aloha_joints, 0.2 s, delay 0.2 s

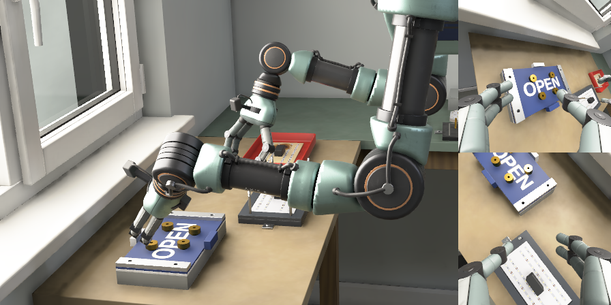R joints -4 9 112 25 -90 41, 451 -202 128, 28 30 -91, 81 -58 6, 69, tips 0 -43 145, 12 42 147, -12 42 146. L joints 1 9 98 49 -69 75, 527 143 141, 44 -61 -66, -34 -79 50, 70, tips 0 44 146, 12 -43 146, -12 -43 147. Torso joints 866. Base. Camera 41 1328 664, 26 -91 -31, -96 -26 -5
[0.013, 0.156, 1.708, 0.854, -1.206, 1.302, 0.55, 0.000, 0.044, 0.146, 0.012, -0.043, 0.146, -0.012, -0.043, 0.147, -0.078, 0.149, 1.958, 0.439, -1.566, 0.708, 0.54, 0.000, -0.043, 0.145, 0.012, 0.042, 0.147, -0.012, 0.042, 0.146, 0.866, 0.000, 0.000, 0.000]

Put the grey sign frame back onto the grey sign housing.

[0.012, 0.156, 1.708, 0.855, -1.206, 1.301, 0.55, 0.000, 0.045, 0.145, 0.012, -0.042, 0.146, -0.012, -0.043, 0.147, -0.015, 0.035, 1.799, 0.619, -1.320, 1.178, 0.55, 0.000, -0.044, 0.145, 0.012, 0.043, 0.147, -0.012, 0.043, 0.146, 0.866, 0.000, 0.000, 0.000]
